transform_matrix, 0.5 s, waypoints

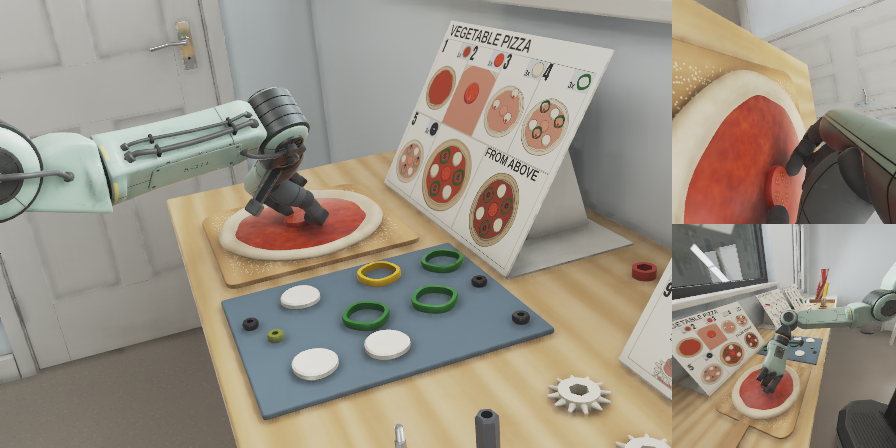R 709 87 881, 58 2 -82, -4 100 0, 23, tips 23 26 129, 23 83 131, 8 53 82, -13 50 73. Base. Camera 103 -758 1299, 57 72 -39, 74 -66 -12
matrix: -0.816 -0.038 0.577 0.709 -0.032 0.999 0.020 0.087 -0.577 -0.002 -0.817 0.881; gripper: 0.023; thumb: 0.023 0.026 0.129; index: 0.023 0.083 0.131; middle: 0.008 0.053 0.082; ring: -0.013 0.050 0.073
base: 0.000 0.000 0.000

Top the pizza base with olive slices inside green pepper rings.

matrix: -0.816 -0.029 0.577 0.705 -0.025 1.000 0.015 0.083 -0.577 -0.002 -0.817 0.895; gripper: 0.030; thumb: 0.021 0.021 0.132; index: 0.022 0.090 0.132; middle: 0.008 0.053 0.085; ring: -0.013 0.049 0.075
